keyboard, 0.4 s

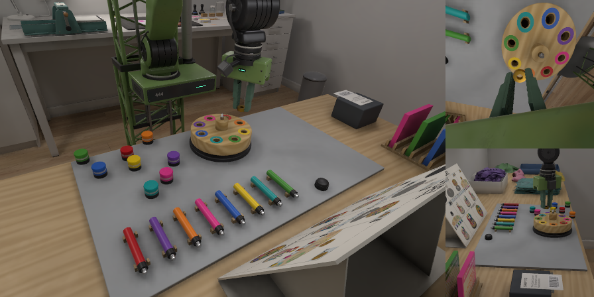R 69 315 638, 0 100 0, -90 0 45, 21. Base. Camera 442, 3 57 82, 100 -6 0

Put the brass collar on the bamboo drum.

> a44 r8 w7 x21
